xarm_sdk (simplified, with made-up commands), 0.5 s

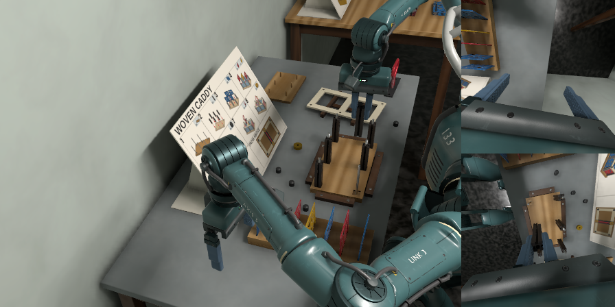R 337 -81 225, 0 0 -100, 98 20 0, 18. L 417 399 215, 0 0 -100, 0 100 0, 110. Base. Camera 54 924 954, 43 -64 -63, -86 -50 -8
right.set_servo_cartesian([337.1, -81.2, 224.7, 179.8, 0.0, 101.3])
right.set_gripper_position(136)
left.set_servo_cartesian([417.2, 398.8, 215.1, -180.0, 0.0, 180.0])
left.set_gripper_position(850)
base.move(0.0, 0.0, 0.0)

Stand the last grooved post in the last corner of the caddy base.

right.set_servo_cartesian([337.5, -81.5, 224.4, 179.9, 0.0, 101.3])
right.set_gripper_position(0)
left.set_servo_cartesian([417.5, 398.4, 215.0, -180.0, 0.0, 180.0])
base.move(-18.5, 57.0, -2.4)
